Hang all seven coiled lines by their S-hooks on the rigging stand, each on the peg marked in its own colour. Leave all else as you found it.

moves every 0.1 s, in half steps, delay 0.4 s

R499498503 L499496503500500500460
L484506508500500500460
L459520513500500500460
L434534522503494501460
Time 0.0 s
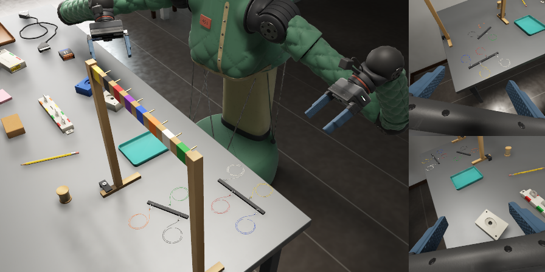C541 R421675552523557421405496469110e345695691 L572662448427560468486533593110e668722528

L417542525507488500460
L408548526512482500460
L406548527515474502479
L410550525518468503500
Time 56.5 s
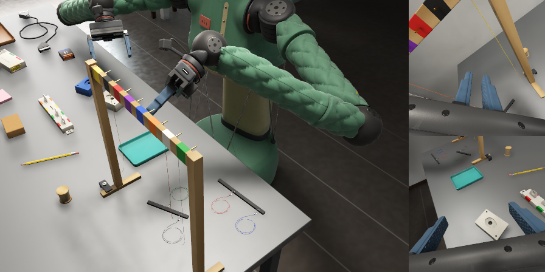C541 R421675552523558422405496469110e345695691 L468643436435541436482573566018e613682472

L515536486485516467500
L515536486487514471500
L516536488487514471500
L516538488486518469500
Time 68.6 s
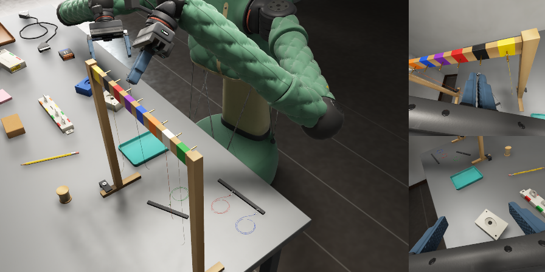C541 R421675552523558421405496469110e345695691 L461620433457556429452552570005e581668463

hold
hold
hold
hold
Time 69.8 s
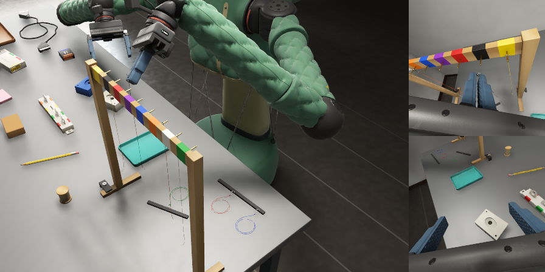C541 R421675552523558421405496469110e345695691 L461620433457556429452552570005e581668463

L493498497
L485498491
L480498486
L480500486
L484500489
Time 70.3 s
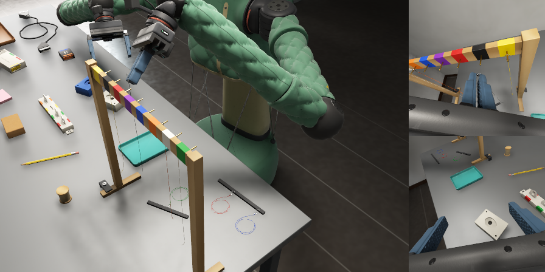C541 R421675552523558421405496469110e345695691 L461620433457556429452552570005e581668463

L488500491
L494500494
hold
hold
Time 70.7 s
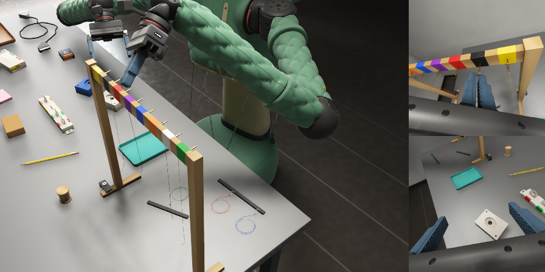C541 R421675552523558422405496469110e345695690 L457620430457556429452552570005e578668463

L502496503
hold
hold
hold
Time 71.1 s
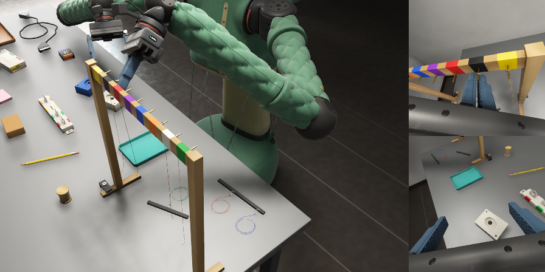C541 R421675552523557421405496469110e345695690 L455621429457556429452552570005e577668463

hold
L504498502
hold
L503496501
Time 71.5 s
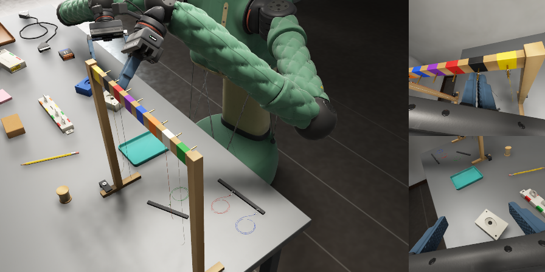C541 R421675552523557421405496469110e345695690 L455621429457556429452552570005e577668463

hold
hold
hold
hold
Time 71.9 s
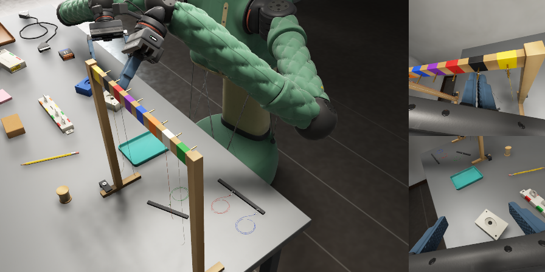C541 R421675552523558422405496469110e345695690 L455621429457556429452552570005e577668463

hold
hold
hold
hold
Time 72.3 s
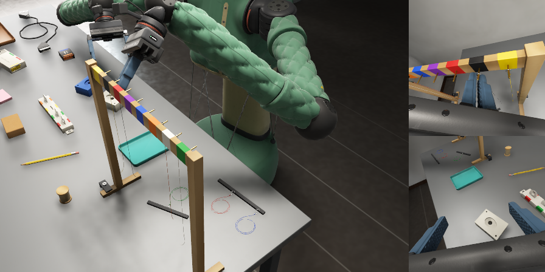C541 R421675552523558422405496469110e345695690 L455621429457556429452552570005e577668463

hold
hold
hold
L501498502500500500513
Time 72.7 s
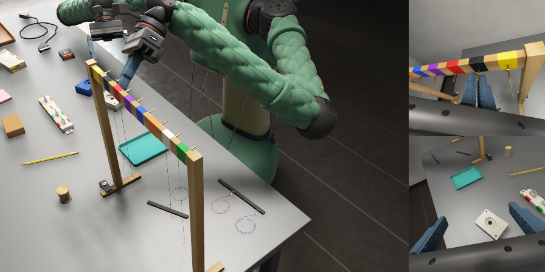C541 R421675552523558421405496469110e345695690 L455621429457556429452552570005e577668463

hold
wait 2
L513496510499502498500
L535494526498506492500
L550496532496512486500
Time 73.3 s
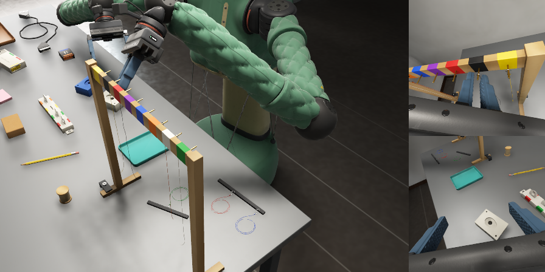C541 R421675552523558422405496469110e345695690 L455621429457556429452552570018e577668463

L554504530492518479500
L550520521490522473500
L544532511491524470500
L541538505491524470500
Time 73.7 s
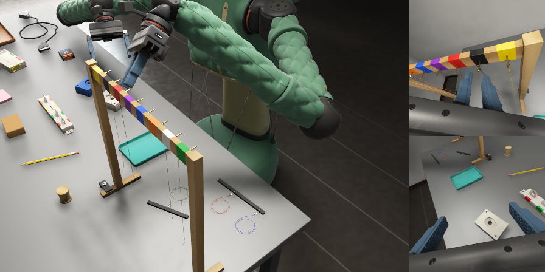C541 R421675552523557422405496469110e345695690 L460621432458557430456555571018e580668463

L539540502490524473500
L537538503490524473500
L539540502490526473500
L537540503490526473500
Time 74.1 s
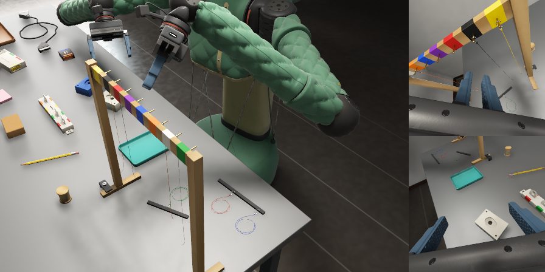C541 R421675552523557421405496469110e345695691 L470626435458561432480566572018e592667465

L537540503492526475500
L536540501490526473500
L537540503490528473500
L535542504492528475500
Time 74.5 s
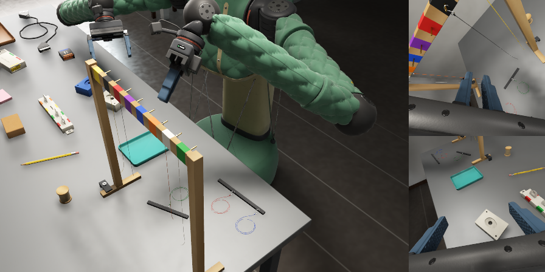C541 R421675552523558422405496469110e345695690 L478635436458564436507573568018e604668467

L536542501492526475500
L534540502492528475500
L535540504492528475500
L535540504491528477500
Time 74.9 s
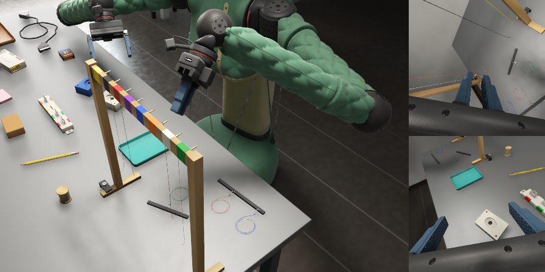C541 R421675552523558422405496469110e345695690 L486645436459568439534573559018e616669471

L534540502491528477500
L534540502492530475500
L533540503493530476500
L534540505491530477500
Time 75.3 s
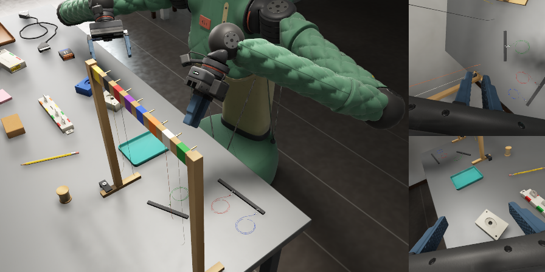C541 R421675552523558422405496469110e345695690 L493654436460571443558568545018e627670476

L535540504491530477500
L534540505492530479500
L534542505492530479500
L532542506492530479500
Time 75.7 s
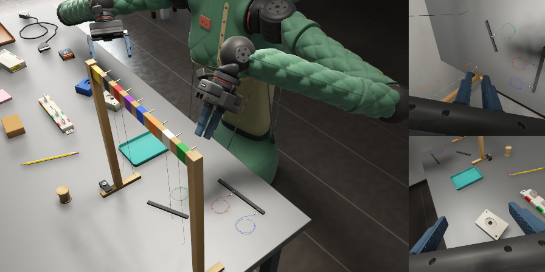C541 R421675552523558422405496469110e345695690 L500663436460575447577559525018e636670481

L533542503491532477500
L532542502492532479500
L528544504493530481500
L528544504493530481500
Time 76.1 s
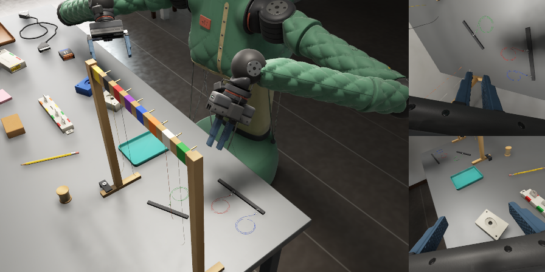C541 R421675552523558422405496469110e345695690 L507673436461578451588547503018e646669486

L525546503490532480500
L523548503490532480500
L517548501493532481500
L514552501494532483500
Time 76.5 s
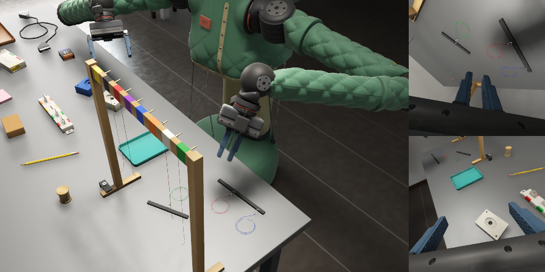C541 R421675552523558422405496469110e345695690 L514683437462581455592532480018e653668492

L512554500492534484500
L508550498492532484500
L502550496492532484500
L495548496493528485500e488508488
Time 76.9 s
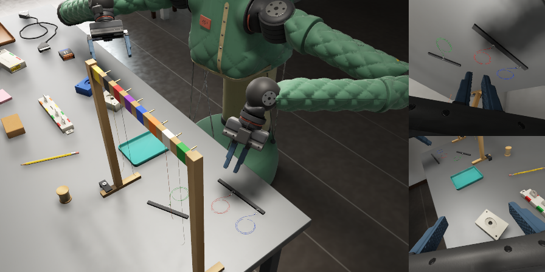C541 R421675552523558422405496469110e345695690 L518694436463584459588517456018e657667495

L492540495495522489500
L493526497496514493500
hold
L499498503
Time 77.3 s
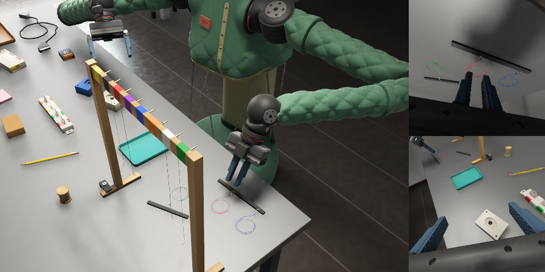C541 R421675552523558422405496469110e345695690 L520706435464586463576505436018e659668497

hold
hold
hold
hold
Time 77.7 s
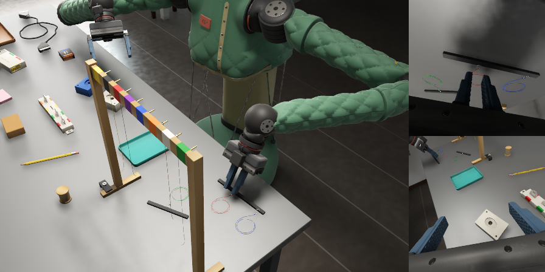C541 R421675552523558422405496469110e345695691 L518711434464586464571500429018e657668495

hold
L498496501
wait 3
L498508501500500500497
L496520498
L496522498500500500497
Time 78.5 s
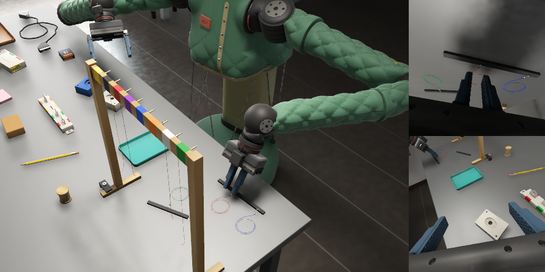C541 R421675552523558422405496469110e345695691 L518711434465586464571500429018e657669495

L497514499
L499504503
hold
hold
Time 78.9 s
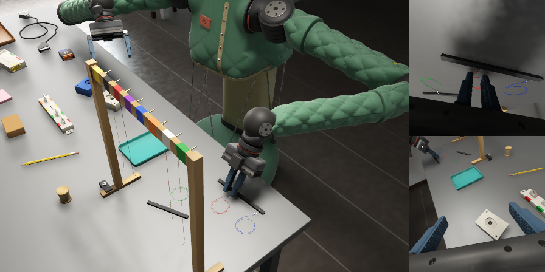C541 R421675552523558422405496469110e345695691 L518715434465587465571500429012e657669495

L499498503500498500497
hold
L499498503500500500497
hold
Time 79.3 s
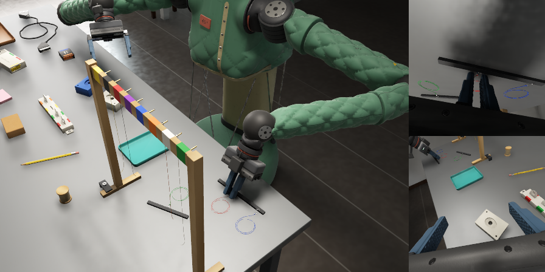C541 R421675552523558422405496469110e345695691 L518716434464586464571500429012e656670495

L499494503
L498474501502494503500
L498448501504486507500
L498432501505476511507
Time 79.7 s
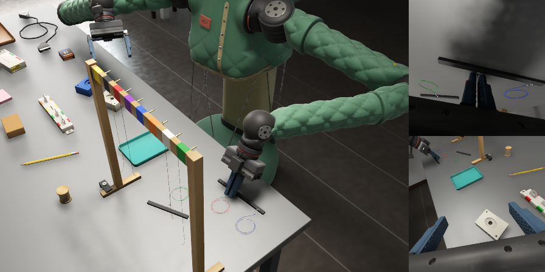C541 R421675552523558422405496469110e345695691 L518716434465586464571500430005e656670495

L500428500506470513500
L501430497508468516500
L501430497506468517500
L502428499506466517500
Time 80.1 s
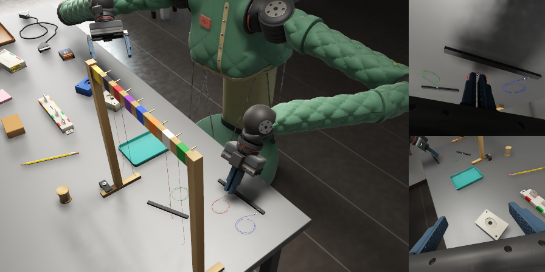C541 R421675552523558422405496469110e345695691 L517709433464586464576504435005e656669495

L500428500507466519500
L500428500509466518500
L500430500509468518500
L500428500507468519500
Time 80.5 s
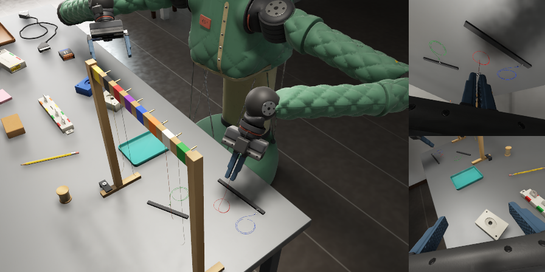C541 R421675552523558422405496469110e345695691 L518695433463583459588517455005e656668495

L501428502507468519500
L501428502508468521500
L501430502508470521500
L501430502508470521500e484490486
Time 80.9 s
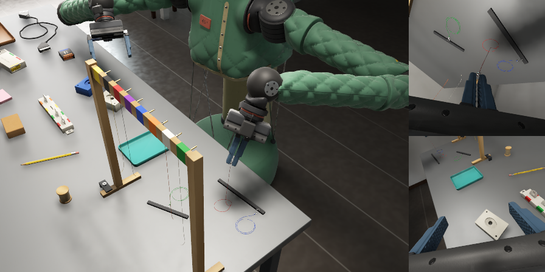C541 R421675552523558422405496469110e345695691 L518681432462581455593531479005e655666494

L501432502508470521500e483492487
L499430503506470522500
L498432504506470522500
L498432504509470523500
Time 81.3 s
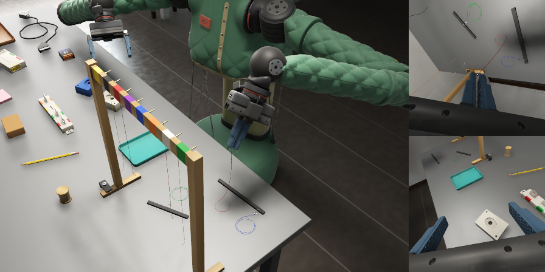C541 R421675552523558422405496469110e345695691 L518666432461578451589546503005e653665492

L495430503509470523500
L492434502509472523500
L490432504507472524500
L488434503507472524500
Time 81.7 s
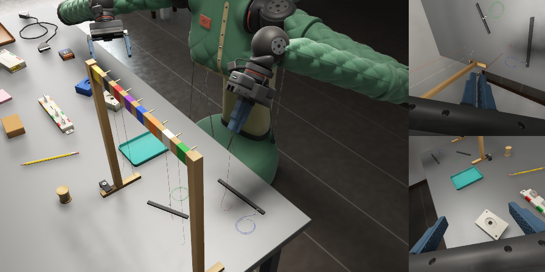C541 R421675552523558422405496469110e345695691 L518652432460575447577559525005e651664490

L482436502507472524500
L478436502507472524500
L472442501507472524500e447492467
L465444500508472525500e438492468
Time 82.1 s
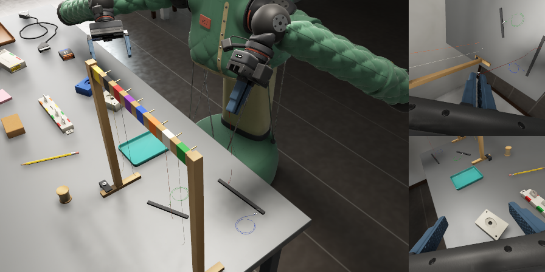C541 R421675552523558422405496469110e345695691 L516639432459572444559568544005e645663486

L459450502508474525500e435494467
L451460500508474525500e433498468
L442468498508474525500
L437480497508474525500
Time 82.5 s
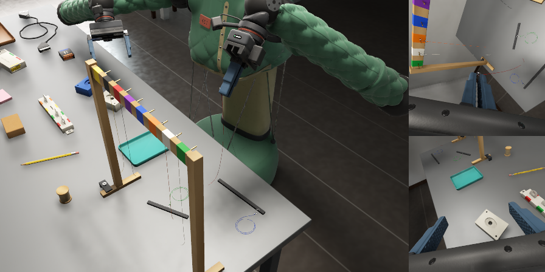C541 R421675552523558422405496469110e345695691 L511626431459568439535573559005e636662480

L432488497510474527500
L435496498508476528500
L435498498508476528500
L432500497508476528500
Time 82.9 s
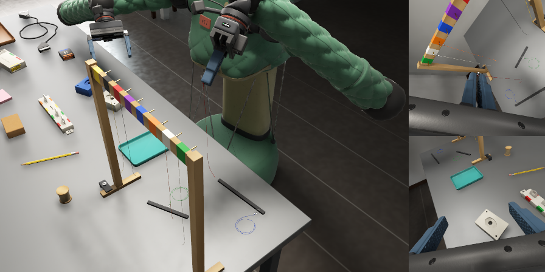C541 R421675552523558422405496469110e345695691 L500619431459565436509573568005e623660474

L432500497510476527500
L435502493510476527500
L439502488507478526500
L450502484506484522500
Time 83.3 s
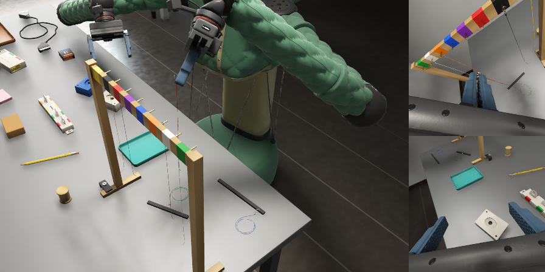C541 R421675552523558422405496469110e345695691 L486619429458561433481567572005e609662469

L462500484505488516500
L480498491501492509500
hold
hold
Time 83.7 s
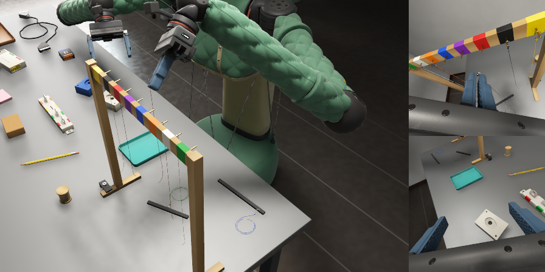C541 R421675552523558422405496469110e345695691 L472620426458557430457556571005e596664465

hold
hold
hold
hold
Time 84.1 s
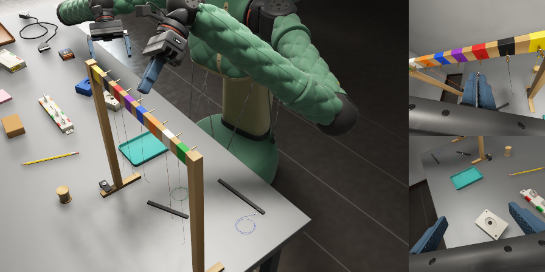C541 R421675552523558422405496469110e345695691 L468620425458556428451552570005e591666464

hold
hold
hold
L503498501
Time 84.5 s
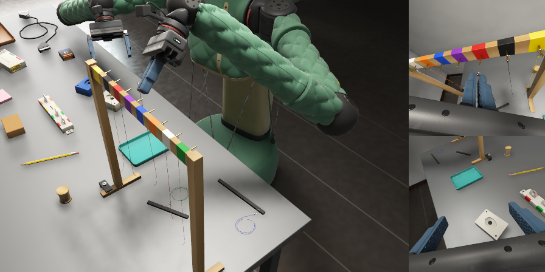C541 R421675552523558422405496469110e345695691 L468620425458556429451552570005e591666464

hold
hold
hold
hold
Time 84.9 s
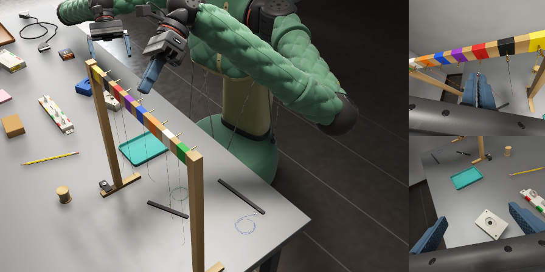C541 R421675552523558422405496469110e345695691 L468620425458556429451552570005e591666465

hold
hold
hold
hold
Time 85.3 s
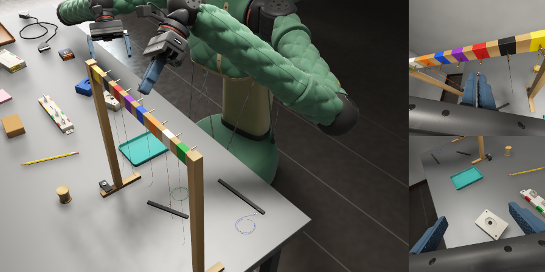C541 R421675552523558422405496469110e345695691 L468620424458556429451552570005e591666465

hold
hold
hold
hold
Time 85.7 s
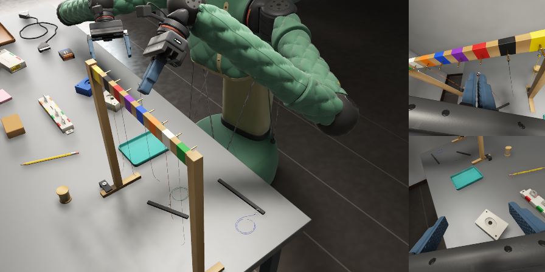C541 R421675552523558422405496469110e345695691 L468620424458556429451552570005e591666465

hold
hold
hold
hold
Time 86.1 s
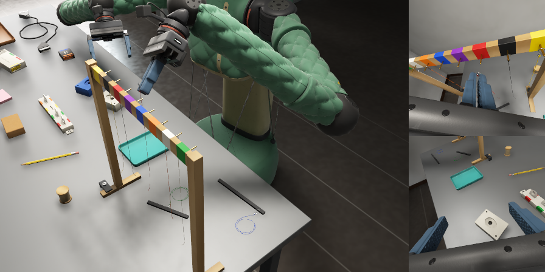C541 R421675552523558422405496469110e345695691 L468620424458556429451552570005e591666465

hold
hold
hold
hold
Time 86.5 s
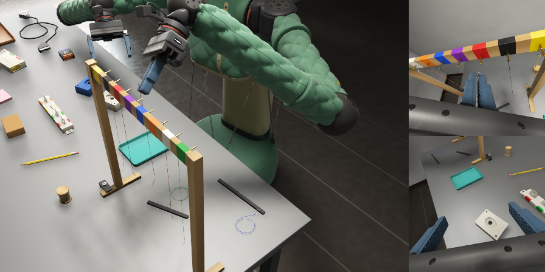C541 R421675552523558422405496469110e345695691 L468620424458556429451552570005e591666465

hold
hold
hold
hold
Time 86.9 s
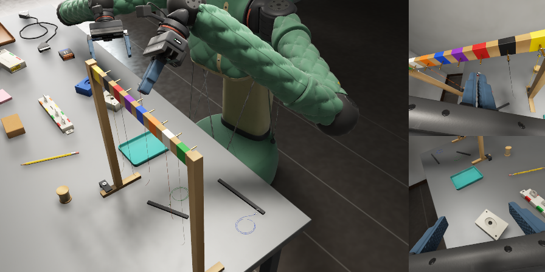C541 R421675552523558422405496469110e345695691 L468620424458556429451552570005e591666465

hold
hold
hold
hold
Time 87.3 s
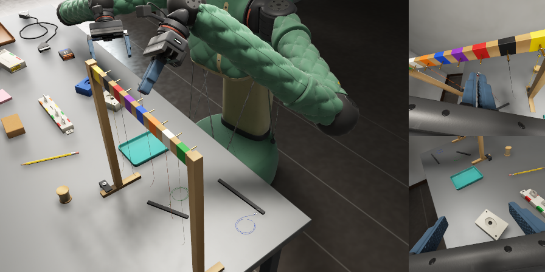C541 R421675552523558422405496469110e345695691 L468620424458556429451552570005e591666465

hold
L492496495
L484498489
L480500486
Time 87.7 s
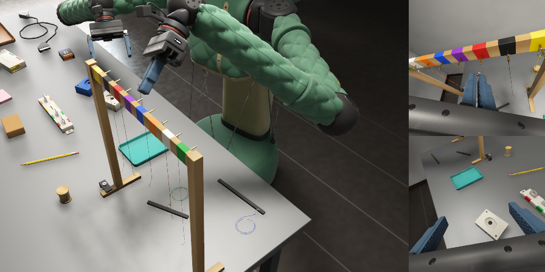C541 R421675552523558422405496469110e345695691 L468620424458556429451552570005e591666465

L482500485
L484498489
L488498491
L493498497
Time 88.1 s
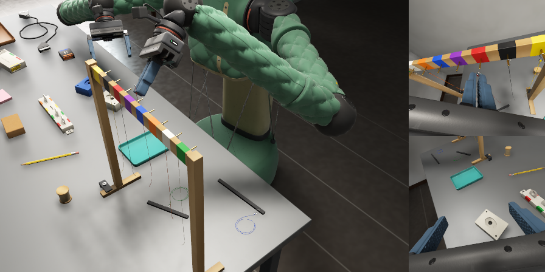C541 R421675552523558422405496469110e345695691 L466621423458556429451552570005e589666464

hold
L501498502
hold
hold
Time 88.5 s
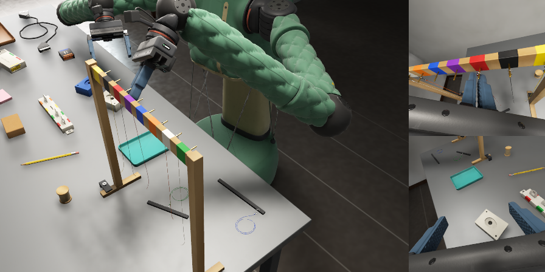C541 R421675552523558422405496469110e345695691 L463621420458556429451552570005e586666464

hold
hold
hold
hold
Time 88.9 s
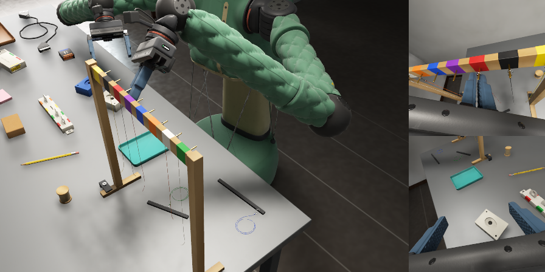C541 R421675552523558421405496469110e345695691 L463621420458556429451552570005e586666464

hold
hold
hold
hold
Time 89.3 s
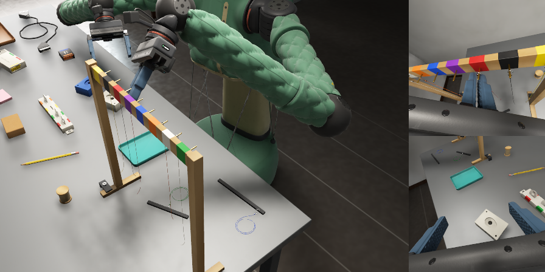C541 R421675552523558422405496469110e345695691 L463621420458556429451552570005e586666464

hold
hold
hold
hold
